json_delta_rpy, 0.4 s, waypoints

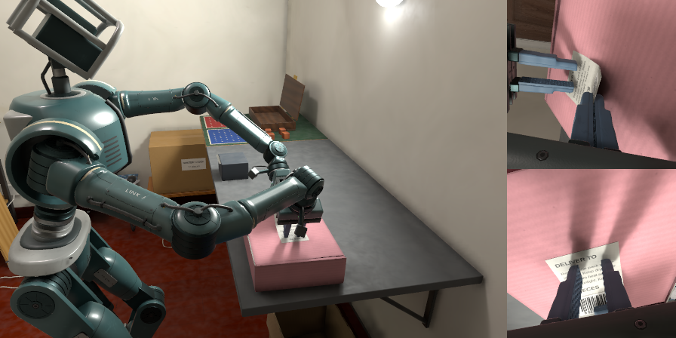R 573 -148 95, -1 42 -91, -100 4 3, 24. L 578 -70 106, -3 -81 -59, 3 59 -81, 0. Base. Camera 294 -991 666, 18 90 -40, 98 -20 0

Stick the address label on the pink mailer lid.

{"right": {"position": {"x": 0.0, "y": 0.0, "z": -4.0}, "rotation": {"roll": 0.2, "pitch": -0.1, "yaw": 0.4}, "grip": 0.22}, "left": {"position": {"x": 0.2, "y": -0.3, "z": -0.6}, "rotation": {"roll": 0.2, "pitch": 0.0, "yaw": 0.0}, "grip": 0.03}, "base": {"forward": -0.2, "left": 0.3, "turn_left": 0.0}}
